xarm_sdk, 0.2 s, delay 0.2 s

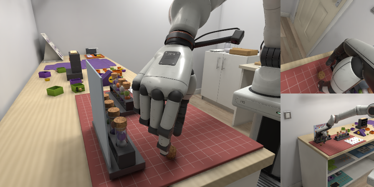R 778 76 60, 2 1 -100, 89 45 2, 34, tips 21 28 176, 21 105 178, 9 62 105, -14 57 94, -30 56 85. Camera 1007 302 277, -52 -78 -35, -83 56 -2
arm.set_servo_cartesian([778.1, 76.1, 59.6, 178.6, 0.2, 116.5])
arm.set_gripper_position(209)
arm.move_thumb(20.9, 28.4, 176.4)
arm.move_index(21.2, 104.8, 178.3)
arm.move_middle(8.9, 61.7, 105.3)
arm.move_ring(-14.0, 57.1, 94.0)
arm.move_little(-30.1, 55.8, 84.7)

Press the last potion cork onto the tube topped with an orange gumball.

arm.set_servo_cartesian([778.4, 74.6, 59.7, 178.5, 0.1, 116.5])
arm.set_gripper_position(210)
arm.move_thumb(21.1, 28.5, 176.4)
arm.move_index(21.0, 104.4, 178.2)
arm.move_middle(8.8, 62.2, 105.3)
arm.move_ring(-14.0, 57.1, 93.9)
arm.move_little(-30.5, 55.9, 84.2)
